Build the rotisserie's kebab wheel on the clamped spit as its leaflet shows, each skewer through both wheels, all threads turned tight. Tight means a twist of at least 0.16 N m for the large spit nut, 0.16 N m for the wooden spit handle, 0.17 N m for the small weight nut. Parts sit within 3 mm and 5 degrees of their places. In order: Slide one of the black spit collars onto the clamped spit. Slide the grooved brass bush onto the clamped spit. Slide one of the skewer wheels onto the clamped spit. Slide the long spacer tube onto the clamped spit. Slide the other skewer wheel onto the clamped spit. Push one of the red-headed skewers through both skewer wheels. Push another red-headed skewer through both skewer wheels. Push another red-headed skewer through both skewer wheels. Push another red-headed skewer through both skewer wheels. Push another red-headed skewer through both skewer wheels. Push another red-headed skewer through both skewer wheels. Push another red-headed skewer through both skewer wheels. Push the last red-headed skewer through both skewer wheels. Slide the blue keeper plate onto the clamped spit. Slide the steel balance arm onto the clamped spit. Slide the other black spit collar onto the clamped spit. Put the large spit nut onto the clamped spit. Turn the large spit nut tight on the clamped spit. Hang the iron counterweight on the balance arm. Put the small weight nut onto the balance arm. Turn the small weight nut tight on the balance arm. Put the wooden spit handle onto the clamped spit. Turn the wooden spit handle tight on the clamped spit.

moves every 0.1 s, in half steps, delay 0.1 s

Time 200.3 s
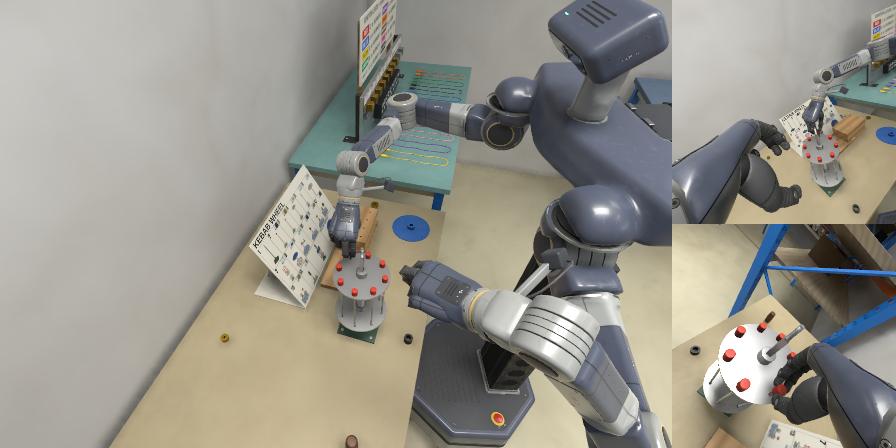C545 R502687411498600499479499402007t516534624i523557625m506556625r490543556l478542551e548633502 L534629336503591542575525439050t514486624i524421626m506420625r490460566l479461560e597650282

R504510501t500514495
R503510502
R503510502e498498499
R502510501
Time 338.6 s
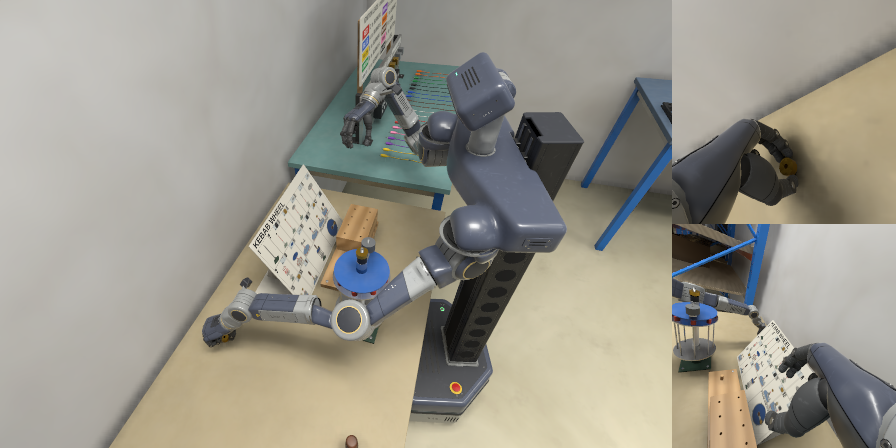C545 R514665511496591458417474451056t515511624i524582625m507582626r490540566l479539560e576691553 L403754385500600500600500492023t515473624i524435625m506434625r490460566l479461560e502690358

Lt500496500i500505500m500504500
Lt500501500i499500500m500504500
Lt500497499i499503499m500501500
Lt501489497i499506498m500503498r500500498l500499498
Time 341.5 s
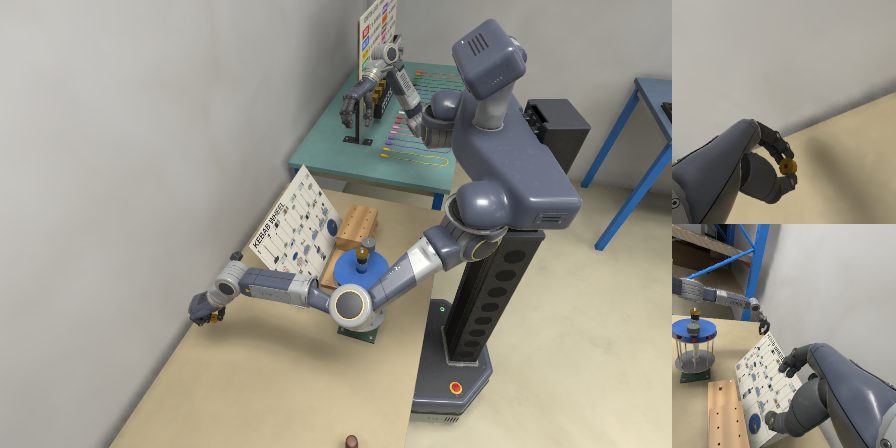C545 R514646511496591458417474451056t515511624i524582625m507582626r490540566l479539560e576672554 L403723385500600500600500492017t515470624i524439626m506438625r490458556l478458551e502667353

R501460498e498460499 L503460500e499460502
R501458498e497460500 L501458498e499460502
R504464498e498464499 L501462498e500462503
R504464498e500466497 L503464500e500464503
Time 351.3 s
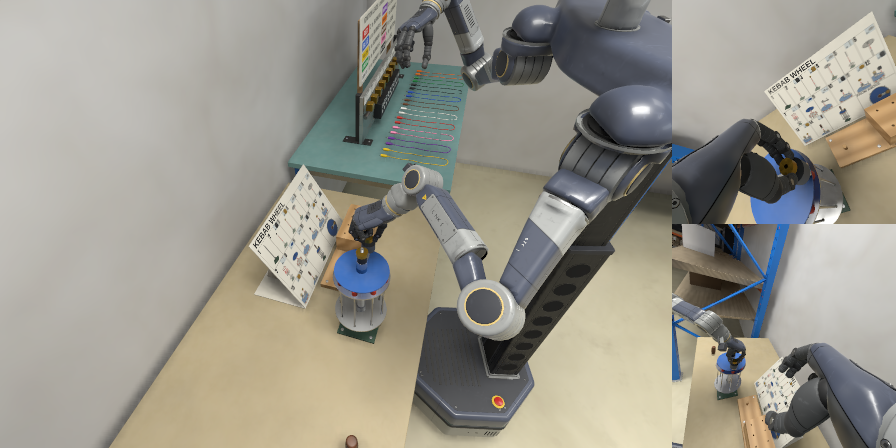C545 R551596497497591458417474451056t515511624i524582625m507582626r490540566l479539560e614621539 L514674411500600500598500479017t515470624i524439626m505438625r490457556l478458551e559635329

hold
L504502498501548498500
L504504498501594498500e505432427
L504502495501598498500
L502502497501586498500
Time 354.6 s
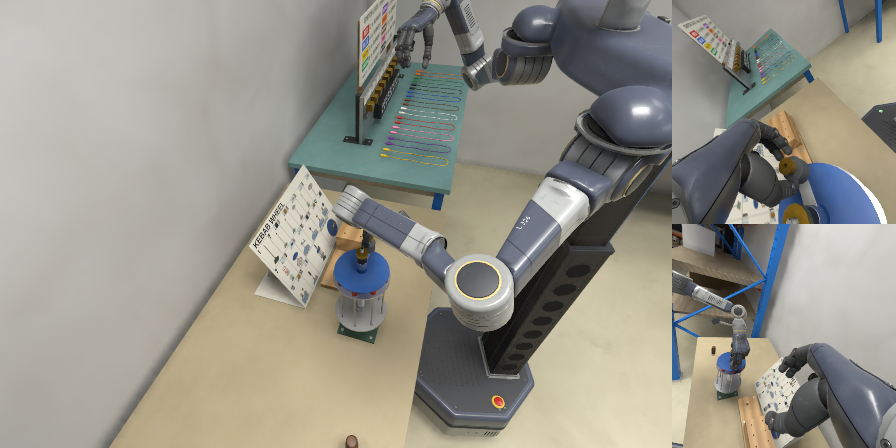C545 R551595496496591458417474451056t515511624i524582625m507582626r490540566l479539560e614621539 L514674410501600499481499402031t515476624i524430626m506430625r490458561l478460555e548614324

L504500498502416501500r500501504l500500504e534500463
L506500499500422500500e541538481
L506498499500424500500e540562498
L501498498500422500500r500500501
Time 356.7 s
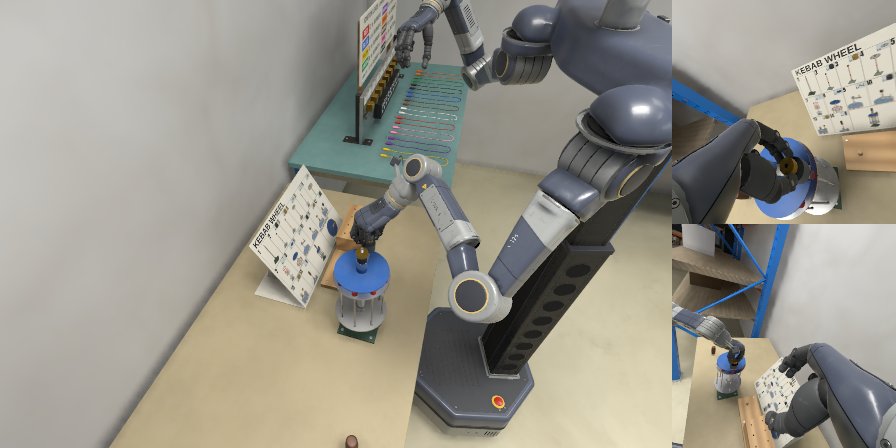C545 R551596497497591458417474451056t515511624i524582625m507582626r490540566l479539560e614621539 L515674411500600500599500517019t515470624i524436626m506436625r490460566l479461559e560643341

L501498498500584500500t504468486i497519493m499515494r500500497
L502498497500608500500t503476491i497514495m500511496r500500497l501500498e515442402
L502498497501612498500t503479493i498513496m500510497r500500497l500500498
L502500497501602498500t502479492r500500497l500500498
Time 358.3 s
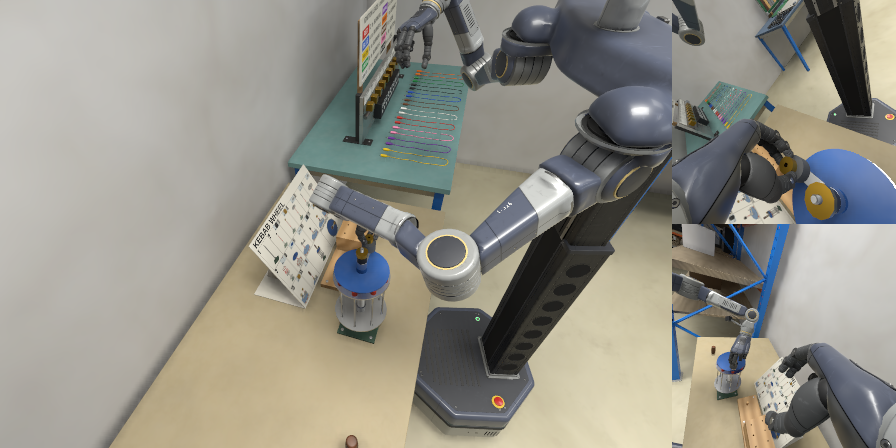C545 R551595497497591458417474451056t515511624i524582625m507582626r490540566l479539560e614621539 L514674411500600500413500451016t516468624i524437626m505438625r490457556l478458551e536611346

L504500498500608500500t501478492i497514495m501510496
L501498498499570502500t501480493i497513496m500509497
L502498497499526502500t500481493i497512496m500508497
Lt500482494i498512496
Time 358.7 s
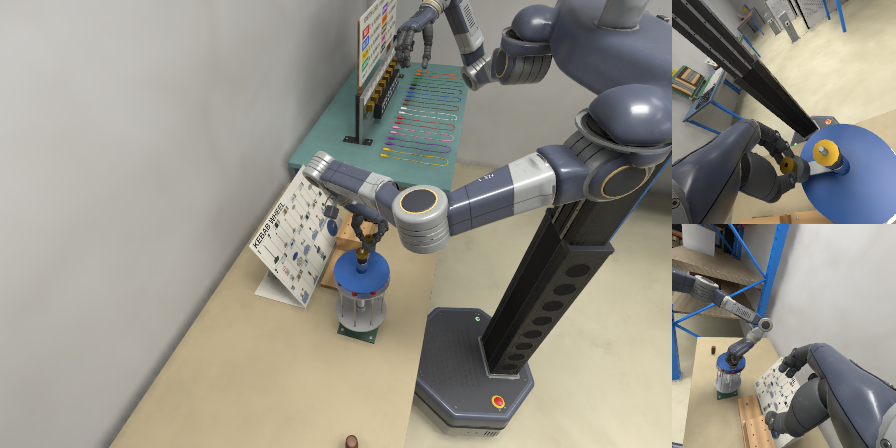C545 R551596497497591458417474451056t515511624i524582625m507582626r490540566l479539560e614621539 L514674411500600500401500510016t516469624i524437626m506438625r490457556l478458551e532608358

L502500497500500500500t499483494i498511496m500507497
Lt500484495
Li499510497m500506497
Lt500487496i499508498m500505498
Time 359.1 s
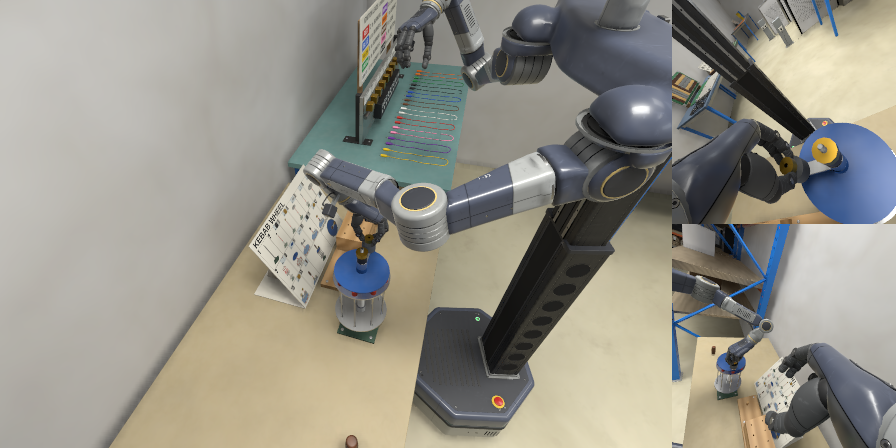C545 R551595496496591458417474451056t515511624i524582625m507582626r490540566l479539560e614621539 L514674411500600500401500512017t515469624i524437625m506438625r490457556l478458551e532607359

L502498497500496500500t500495498i499503499m500502499
L502496497500490500500t500501500i499499500m500499500
L502498497502456501500t500502500i500498500m500498500e505508468
L504500495502416501500t500502500i500497500m500497500
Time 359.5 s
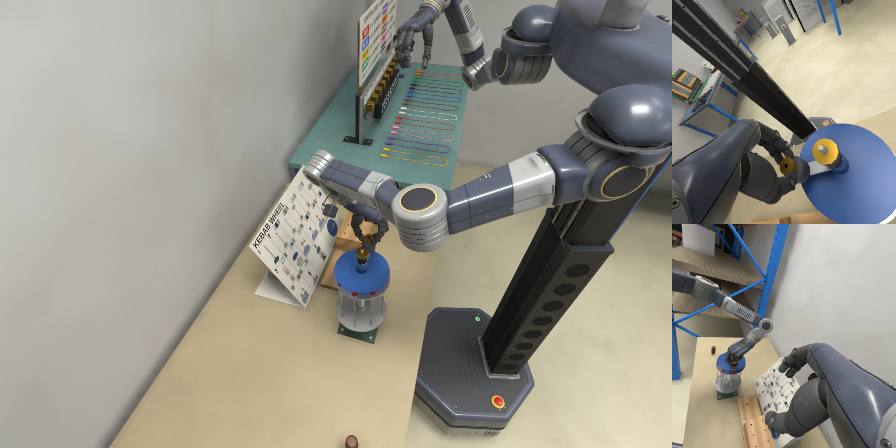C545 R551596497497591458417474451056t515511624i524582625m507582626r490540566l479539560e614621539 L514674411500600499400500509019t515471624i524436626m506437625r490457556l478458551e532608358

L504500495500396500500t500503500i500496500m500496500e530522408
L504500495500390500500t500504500i500495500m500495500r500500503l500500502
L504500495500388500500i500497500r500502506l500501503e554528400
L502498497502386501500r500501504l501502506
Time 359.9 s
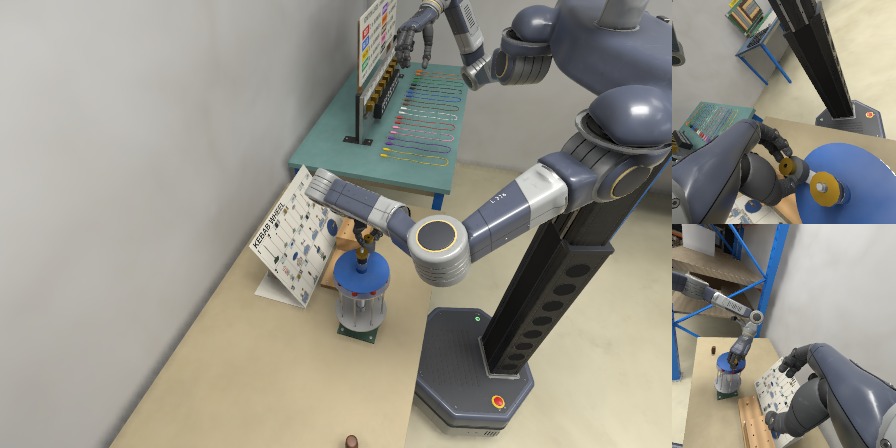C545 R551595496496591458417474451056t515511624i524582625m507582626r490540566l479539560e614621539 L514675410500600499426499432029t515475624i524431626m506432625r490457558l478458552e541614334

L503498500502390501500r500502505l500501504e563518415
L503498500502396501500r500501504l500500503
L503500500502404501500m501500500r500502503l500500502
L504500501502412501500r500500502e542514464
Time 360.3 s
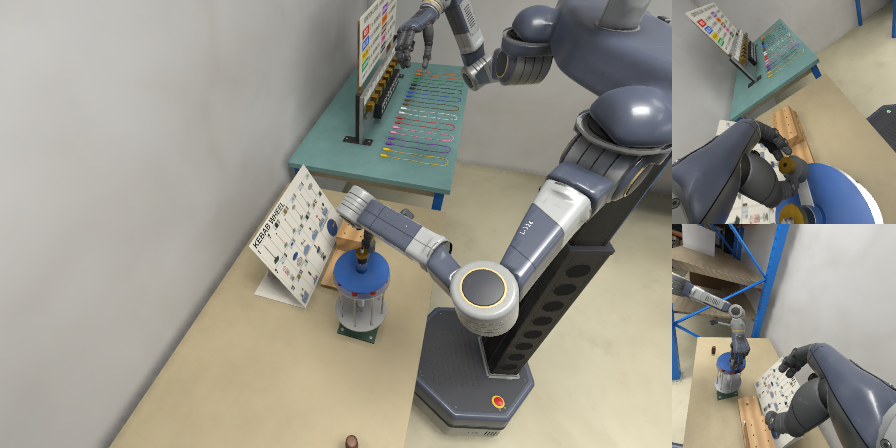C545 R551595496496591458417474451056t515511624i524582625m507582626r490540566l479539560e614621539 L514674410500600499490499401031t515476624i524430626m506430625r490459563l478460557e551616321

L506500499500416500500r500500502e548552487
L503498500500416500500l501500501e547570505
L501498498502416501500
L503500500500412500500l500501501
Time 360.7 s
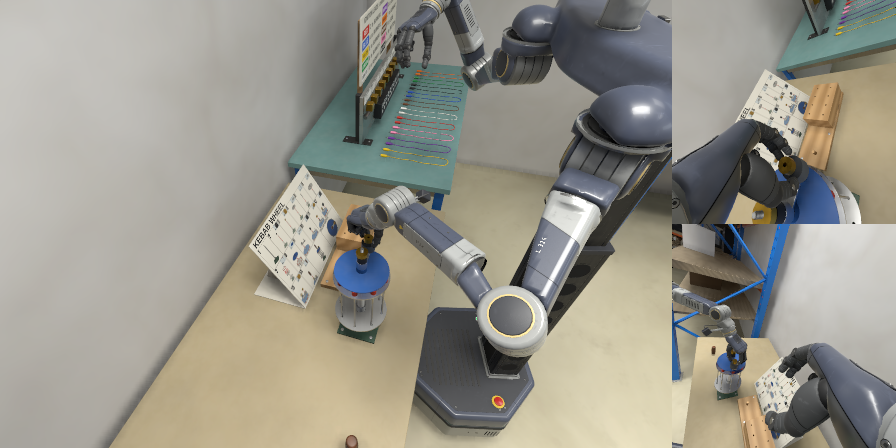C545 R551595496497591458417474451056t515511624i524582625m507582626r490540566l479539560e614621539 L515675410501600500552499415031t515476624i524430626m507430625r490460566l478460559e561625317

L503500500498400499500l500501501
L500500500499390502500e497570584
L500500500499386502500
L503500500497404500500
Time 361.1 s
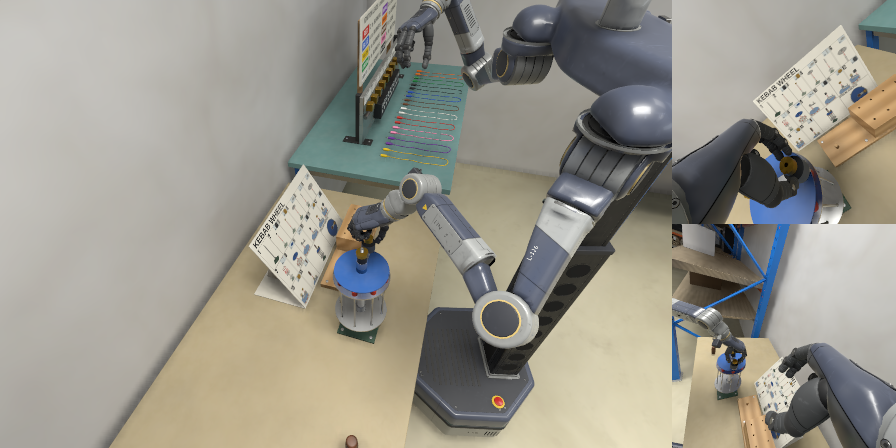C545 R551595496496591458417474451056t515511624i524582625m507582626r490540566l479539560e614621539 L515674411500600501596500473031t515476624i524430626m507430625r490460566l479461560e565640329

L505502497496448499500
L505502497497484500500
hold
L504500495498500499500
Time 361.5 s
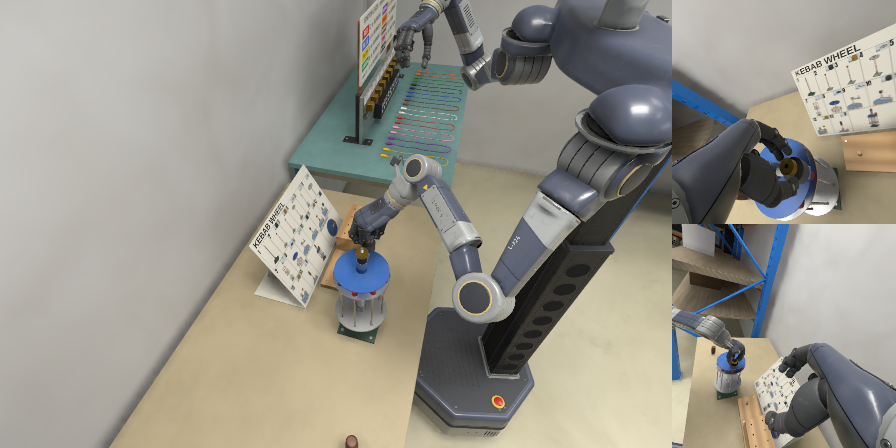C545 R551596497497591458417474451056t515511624i524582625m507582626r490540566l479539560e614621539 L515674411499600501599500517031t515476624i524430626m507430625r490460566l479461560e563646342

hold
hold
hold
hold
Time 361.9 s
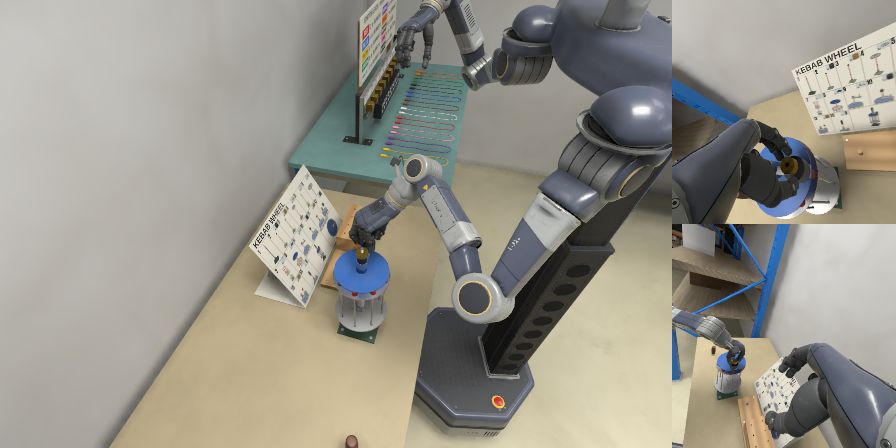C545 R551595497496591458417474451056t515511624i524582625m507582626r490540566l479539560e614621539 L515674411500600500598500517031t515476624i524430626m507430625r490460566l479461560e562646342

L501500498e495494496
hold
hold
L502500497
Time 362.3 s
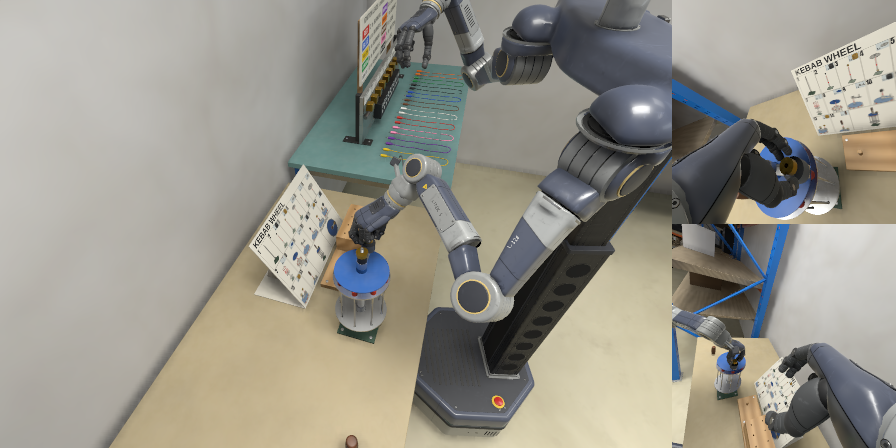C545 R551595497496591458417474451056t515511624i524582625m507582626r490540566l479539560e614621539 L515674411500600500599500517031t515476624i524430626m507430625r490460566l479461560e562645342

hold
Lt500498500i500504499m500502500
Lt500496500i500506499m500505500
Li500505500
Lt500496500i500504500m500505500
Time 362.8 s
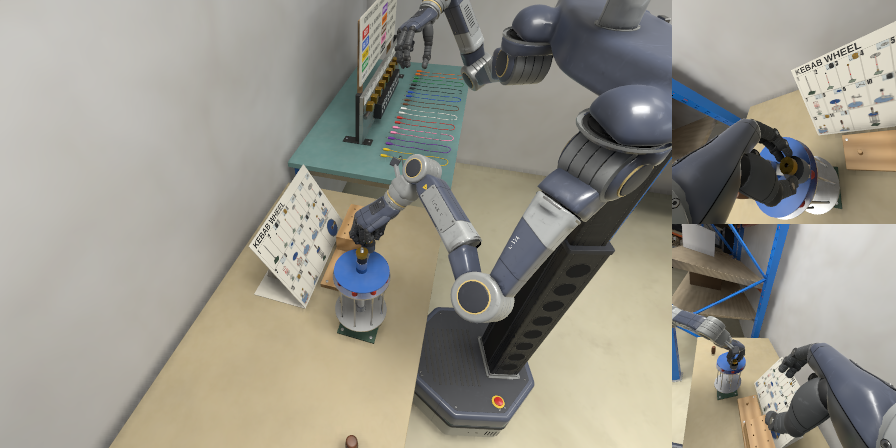C545 R551595497496591458417474451056t515511624i524582625m507582626r490540566l479539560e614621539 L515674411500600500599500517024t515474624i524435625m507434625r490460566l479461560e562645342

Lt500497500i500499500m500504500
Lt500497500
Lt500497499i499503499
Lt502482494i498511497m499509496r500500498l500500498
L501500498500504500500t502475491i498514496m499512494r500500497l501500497
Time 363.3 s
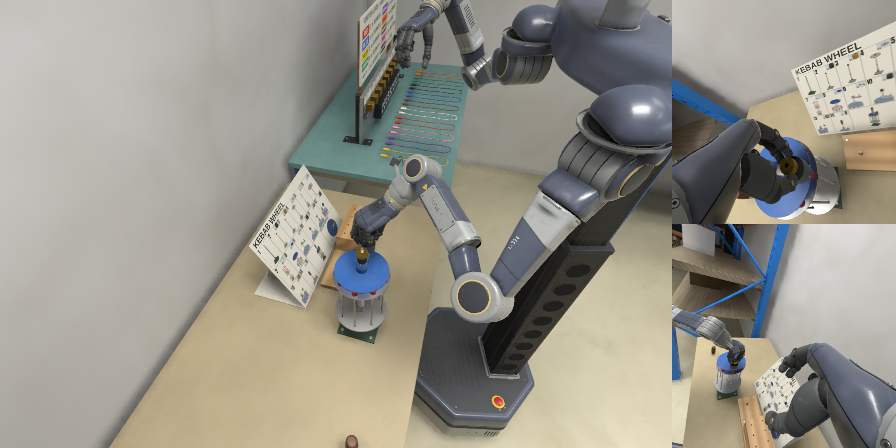C545 R551595497496591458417474451056t515511624i524582625m507582626r490540566l479539560e614621539 L515674411500600500599500517020t515471624i523436625m507436626r490460566l479461560e562645342

L501500498500538500500m499512494
L502498497501584498500t502475491i499513496r500500497l501499497e521472419
L502498497501608498500t503476491i498512496r500500497e516448400
L502500497502612501500t503475490i498512496l500500498
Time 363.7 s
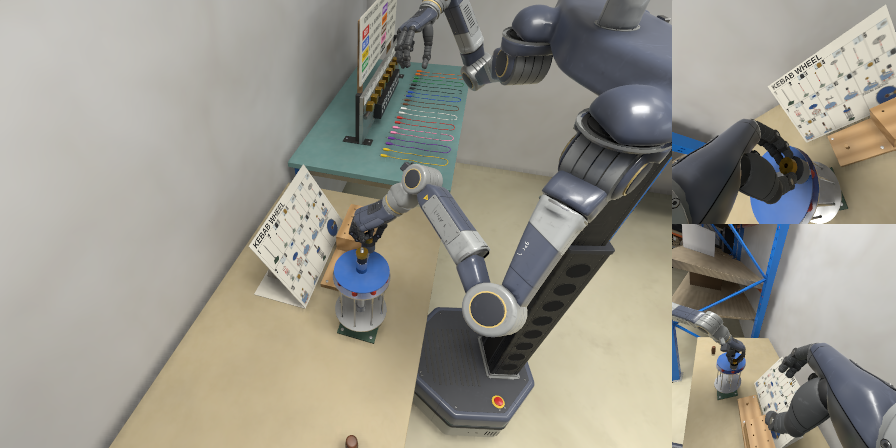C545 R551595497496591458417474451056t515511624i524582625m507582626r490540566l479539560e614621539 L515675411501600499594499465016t515469624i524438625m506438624r490460562l479460556e564639328

L502500497502602501500t503474490i498513496m500512495r500500497l500500498
L504500498501590498500t503472488i498515495m500513494l500500498
L501500498501586498500r500499497l500499498
L501500498503584500500t502475490i497514495l500499498
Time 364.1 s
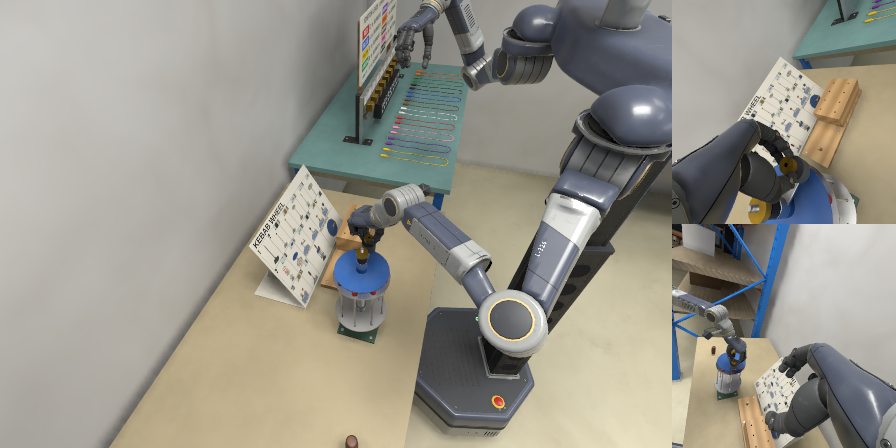C545 R551595496496591458417474451056t515511624i524582625m507582626r490540566l479539560e614621539 L515675410501600499554499416016t515468623i524437625m507438625r490460559l479460553e562627318

L501498498503582500500t502476491m499512495r500499498
L501500498500588500500t502478492i498512496m499511495l500499499
L501500498500596500500t502480492r499499499l500499499
L503500500500602500500t501481493i498511496m499510495
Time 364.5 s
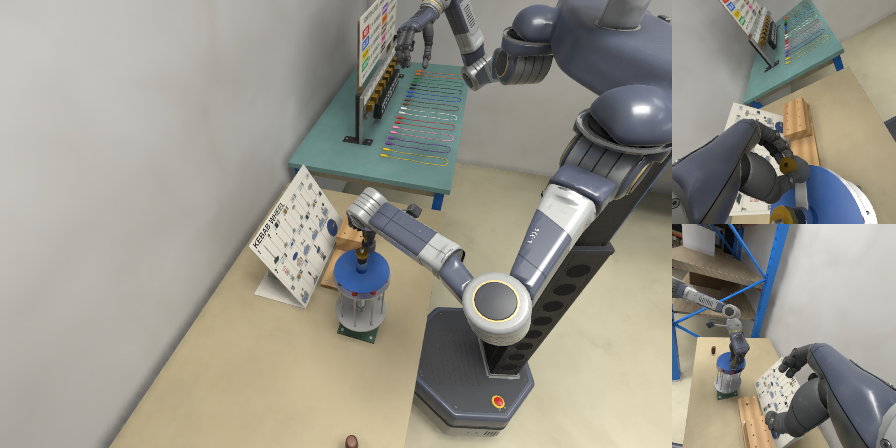C545 R551595497496591458417474451056t515511624i524582625m507582626r490540566l479539560e614621539 L514675410500600499492499400016t515468623i524437625m506438625r490459557l478459552e554620320

L503500500500608500500t501482494m499510496r500499499e434478580
L501500498500612500500t501479493i498512496r500499499
L501500498500614500500t502476491i498514496m500512495e439468602
L503500500500614500500i498514495
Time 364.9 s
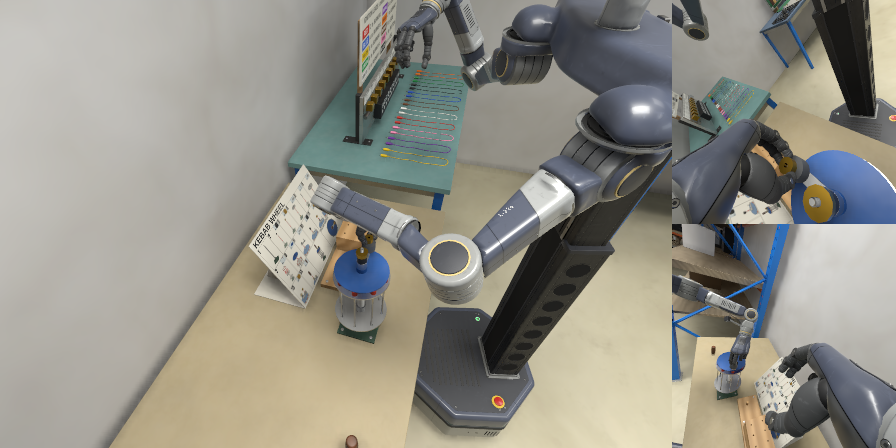C545 R551596497497591458417474451056t515511624i524582625m507582626r490540566l479539560e614621539 L514675410500600499421500438016t515468623i523437625m505438625r490458556l478458551e541616337

L503500500500612500500e460468604
L504498498500598500500t502477492
L502498497500556500500i499512496m500511495
L502500497500518500500
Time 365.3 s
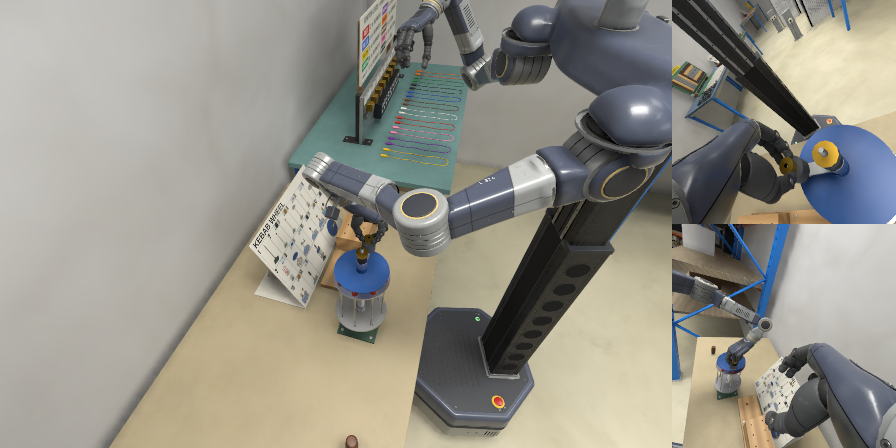C545 R551596497497591458417474451056t515511624i524582625m507582626r490540566l479539560e614621539 L514675411500600500400500509016t515469624i523437625m506438625r490457556l478458551e533609357

L502500497t502479492i498511496m500510495
Lt501487496i498507498m500506497
hold
Lt501488496i499506498
L502498497500498500500t500495499i500503499m500503499
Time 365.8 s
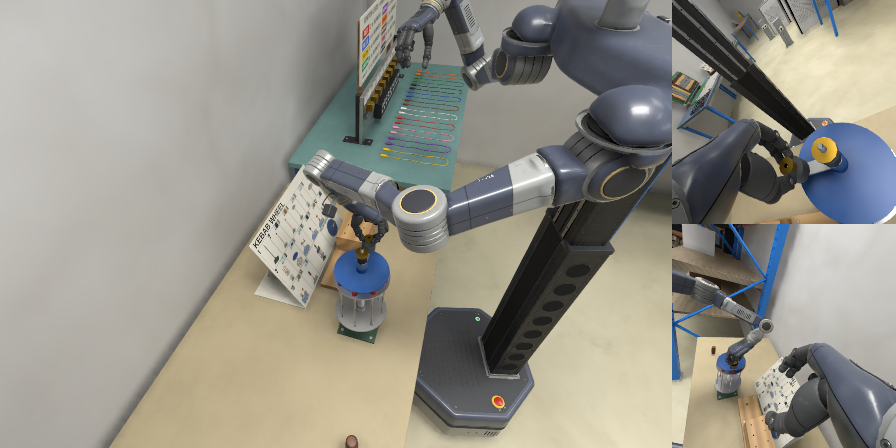C545 R551595497496591458417474451056t515511624i524582625m507582626r490540566l479539560e614621539 L514675411500600500401500512017t515469624i523437625m506437625r490457556l478458551e532609359

L502498497500494500500t500501500i500500499m500500501
L502498497502464501500t500501500i500498500m500498500e504504473
L502500497502422501500t500502500i500497500m500497500
L504500495500398500500t500503500i500496500m500496499e530528414
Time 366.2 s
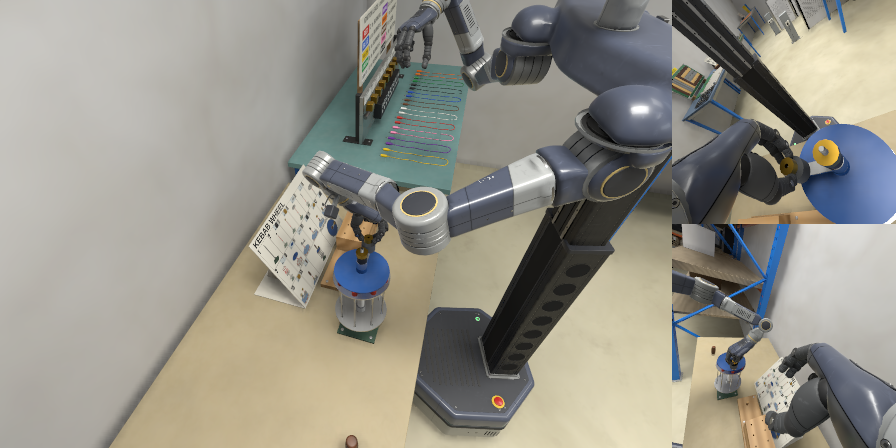C545 R551596497497591458417474451056t515511624i524582625m507582626r490540566l479539560e614621539 L514675411500600499400500500020t514472624i524436625m507436626r490457556l478458551e533609356

L504500495500390500500t501504500i500496500m500496500r500502502l500501501
L502500497502388501500m500497500r500502506l501502505e551528400
L502498497502386501500m500498500r500500505l500501504
L504498498500390500500r500500503l500501503
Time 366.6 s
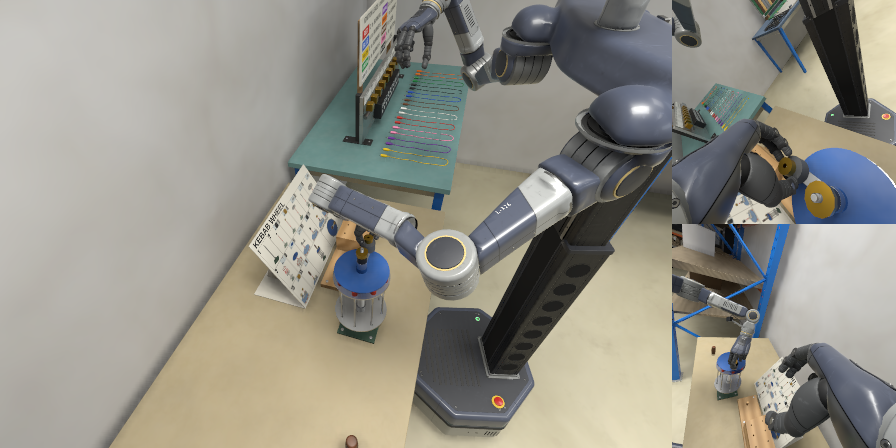C545 R551595496497591458417474451056t515511624i524582625m507582626r490540566l479539560e614621539 L514675410500600499431499428029t515475624i524432625m507432625r490459558l478460553e541616336

L503498500502394501500r500500502l501502503e562516429
L503498500502402501500r500500502l501501503
L503498500502410501500r500500502e551526464
L504500501502414501500r500500502l500500502
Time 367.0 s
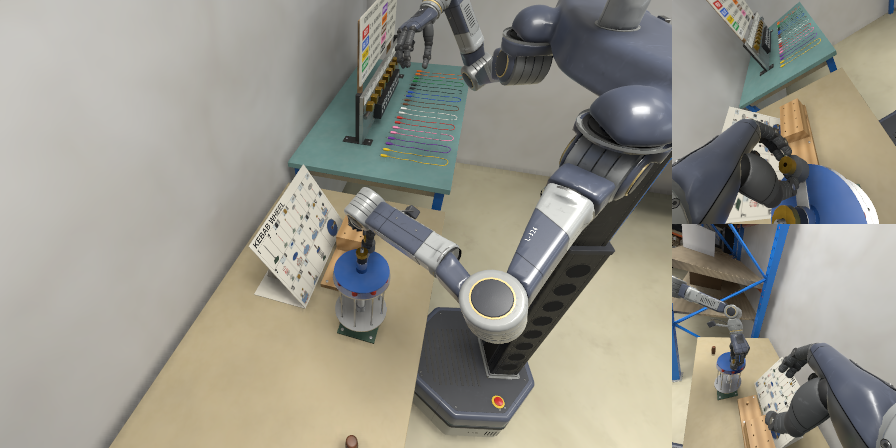C545 R551595497496591458417474451056t515511624i524582625m507582626r490540566l479539560e614621539 L514675410500600499504499400030t515476624i524431625m507431625r490459563l479462557e554619320

L503500500500416500500r500500502e537542496
L503500500500418500500l500500501
L503498500500414500500r500501501
L503498500500402500500r500501501
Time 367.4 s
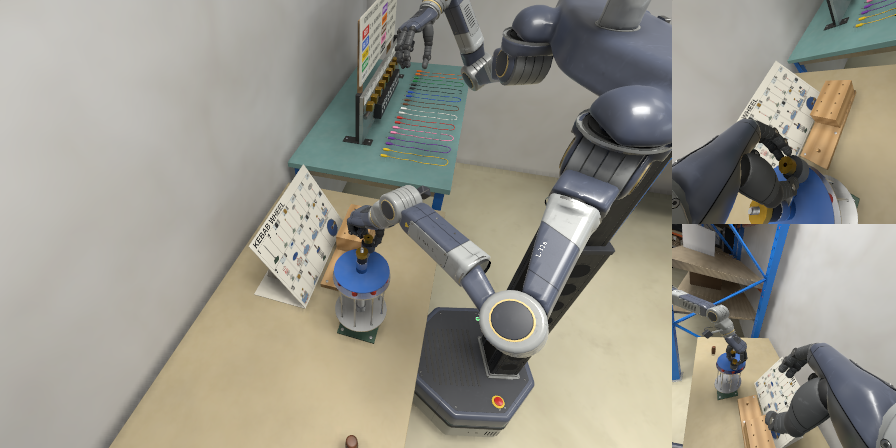C545 R551595496497591458417474451056t515511624i524582625m507582626r490540566l479539560e614621539 L515675410501600500563499422030t515476624i524431625m507431625r490459565l479461559e563629319

L501500498499392502500
L501500498497388500500e484558597
L501500498497396500500
L504502498497438500500
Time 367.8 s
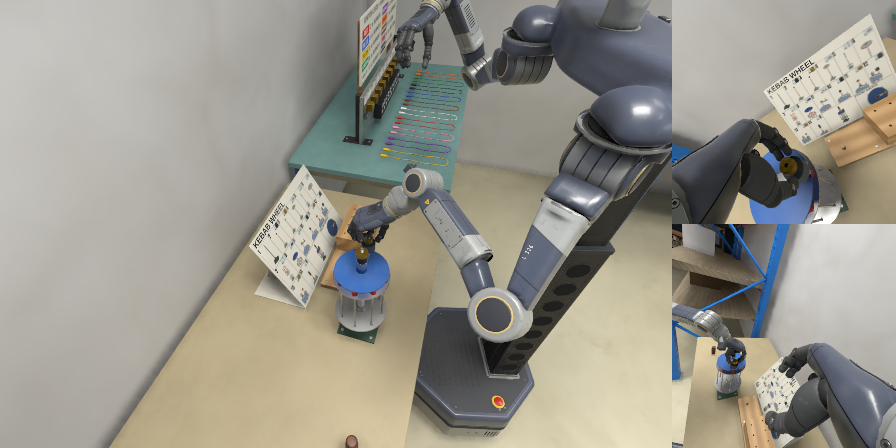C545 R551595496496591458417474451056t515511624i524582625m507582626r490540566l479539560e614621539 L515674411500600501599500489030t515476624i524431625m507431625r490460566l478461559e565643334

L505502497498478499500
hold
hold
hold
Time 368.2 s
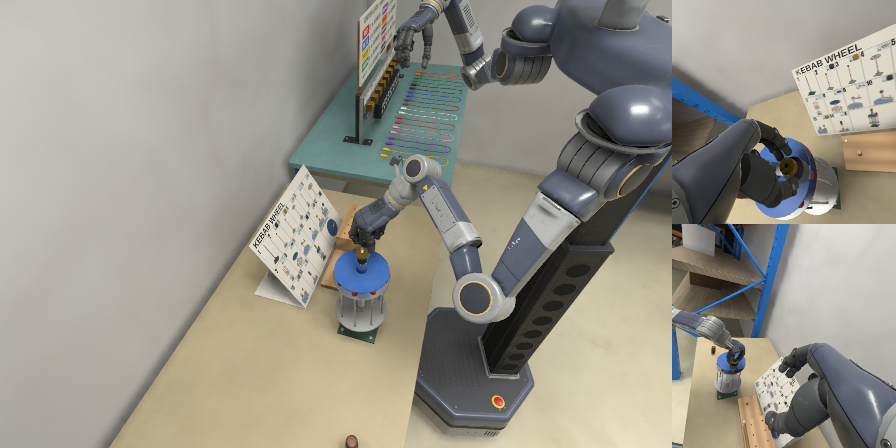C545 R551596497497591458417474451056t515511624i524582625m507582626r490540566l479539560e614621539 L515674411500600501598500518030t515476624i524431625m507431625r490460566l478461559e563646342

Li500499500
Lt500496500i500503500m500505500
hold
L501500498m500505500
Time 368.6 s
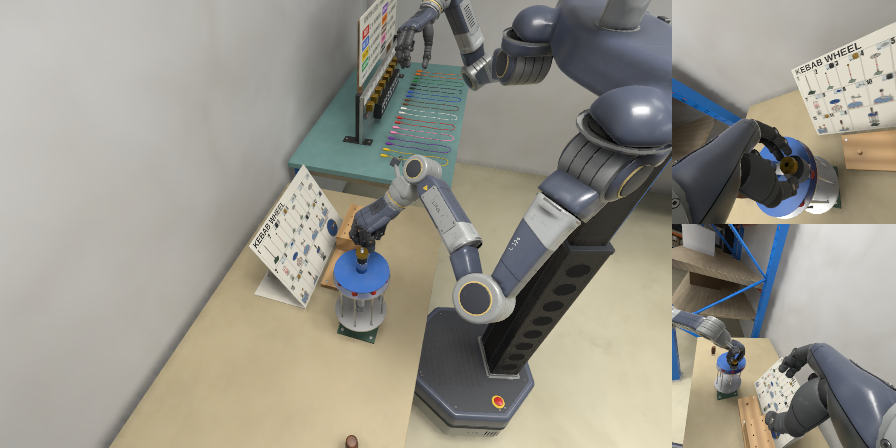C545 R551595497496591458417474451056t515511624i524582625m507582626r490540566l479539560e614621539 L515675411500600501598500518029t515475624i524431625m507432625r490460566l478461559e563646342

Lt500497500i500503500m500504500
Li500503500m500499500
Lt500497501i500503501m500499500
Lt499500500i500499500m500501499
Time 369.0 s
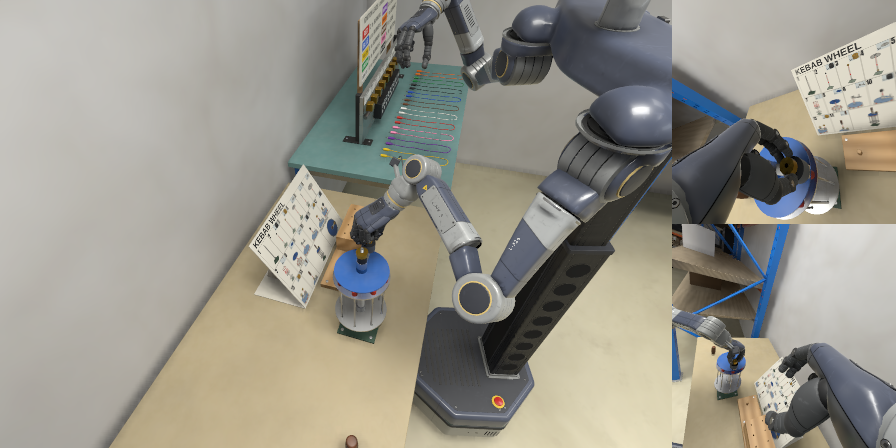C545 R551595497496591458417474451056t515511624i524582625m507582626r490540566l479539560e614621539 L515675411500600501598500517021t515471624i524435625m507435625r490460566l478461559e563646343

Lt501485496i499507498m499510497r500500499l500499499
Lt503473489i498513495m499515494r500500497l501500497
Ll501499497
L502498497500530500500t503476491i498513496m500513495r500500497e505488468
L501498498500576500500r500500497l501499498
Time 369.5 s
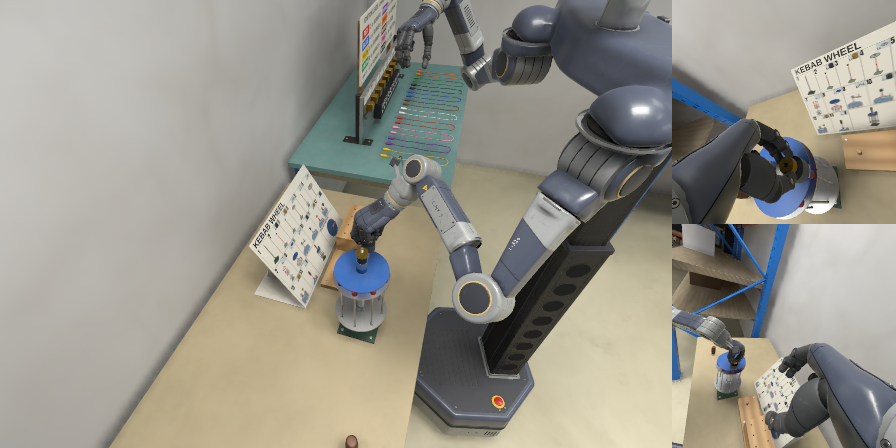C545 R551595497496591458417474451056t515511624i524582625m507582626r490540566l479539560e614621539 L515675411500600500598500517016t515468624i524437625m506437625r490460563l479461557e563646343

L502500497500604500500t502478492i498512496l500500498e518454404
L504500498502612501500m499512495r500500497l500500498
L504500498503606500500t501476491l500500498
L503500500501594498500i498512496r500499497l500499498
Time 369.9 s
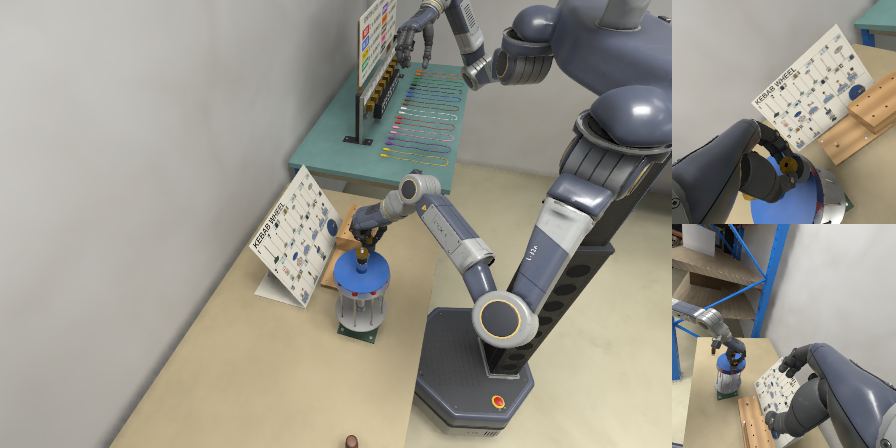C545 R551595496496591458417474451056t515511624i524582625m507582626r490540566l479539560e614621539 L515675410500600499587499450016t517469624i524437625m506438625r490460560l479460554e565637325

L501500498501586498500
L501500498501584498500t500478491l500499498
L501498498502582501500t500478492m500511496r500499498
L501498498502586501500t499479492i498512496l500499499
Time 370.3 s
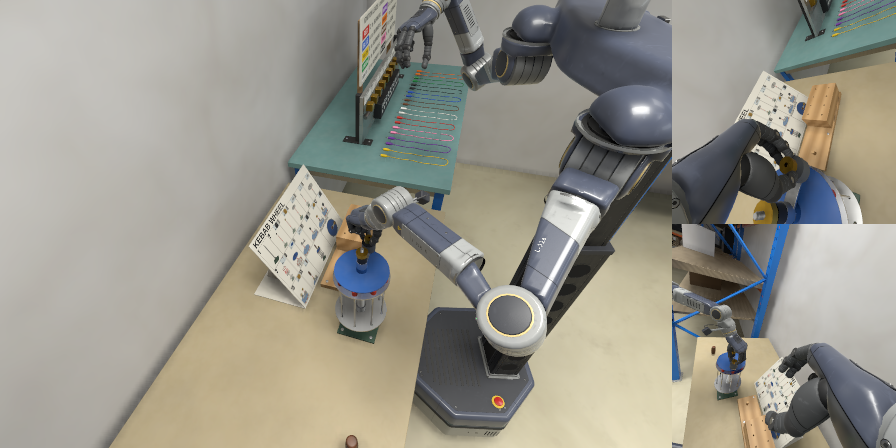C545 R551596497496591458417474451056t515511624i524582625m507582626r490540566l479539560e614621539 L515675410501600499536499407016t517468624i524437625m505438625r490459558l478459552e559622317

L503500500500594500500r499499499
L503500500500602500500r499498499
L503500500501608498500t499480493i499511496e433478577
L503500500501612498500
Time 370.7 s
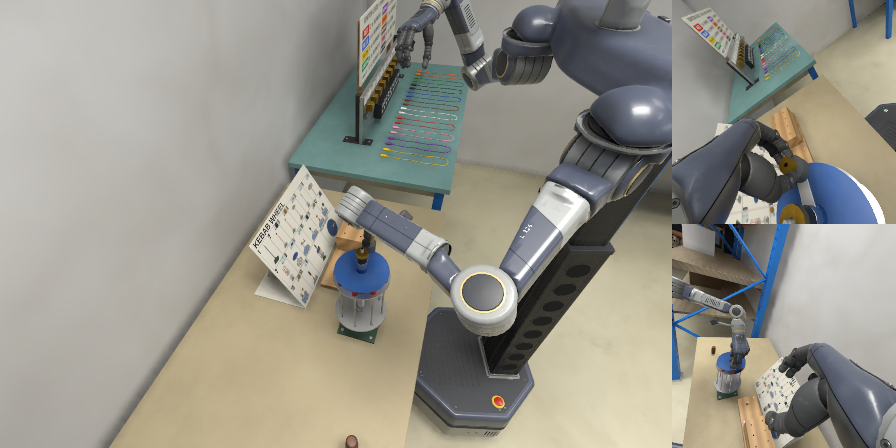C545 R551595497496591458417474451056t515511624i524582625m507582626r490540566l479539560e614621539 L514675410500600499467499406016t516468624i523436625m505438625r490458556l478458551e549619326

L503500500500612500500
L503500500500612500500e448466604
L503500500500614500500
L501500498499606502500e470464592
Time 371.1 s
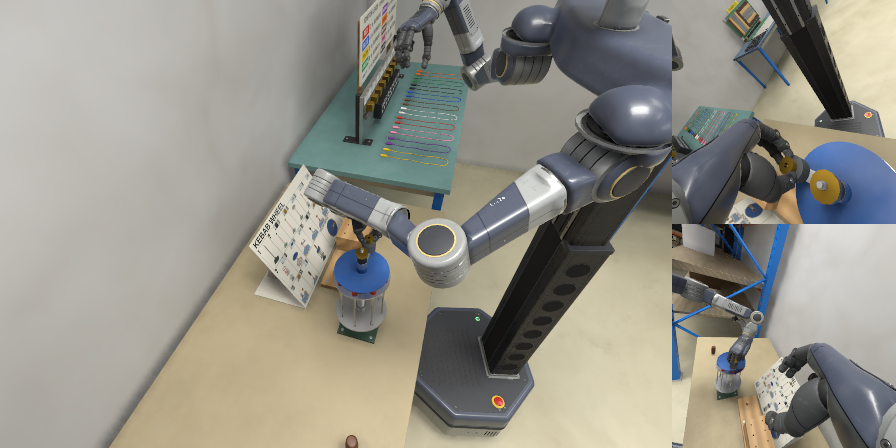C545 R551596497497591458417474451056t515511624i524582625m507582626r490540566l479539560e614621539 L514675411500600500407500462016t516469624i524437625m506438625r490457556l478458551e536613347

L502498497499564502500
L502498497500522500500
L504500495500504500500t498487496i498506498m501507497
L502500497
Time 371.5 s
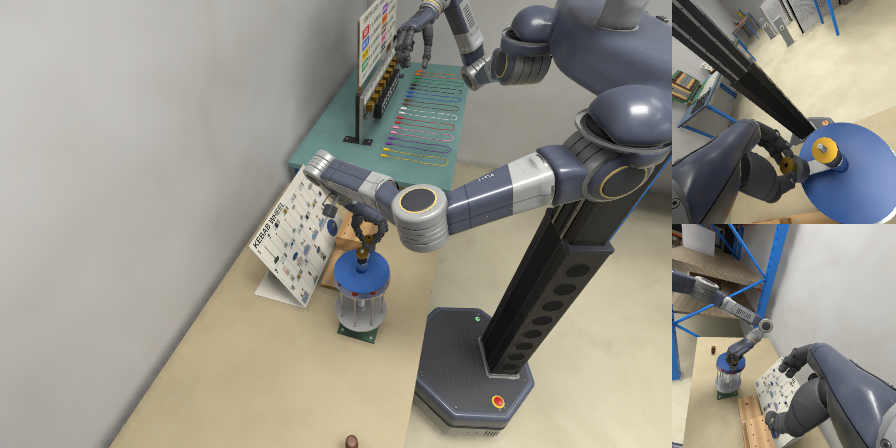C545 R551596497496591458417474451056t515511624i524582625m507582626r490540566l479539560e614621539 L514675411500600500401500512016t516469624i524437625m506438625r490457556l478458551e532608359

Lt499490497i499505499m500505498
L502498497500496500500t500496499i500502500m499502499
L502498497500488500500t501500500i501500500m499500500
L502500497500452500500t501502500i500498500m500498500
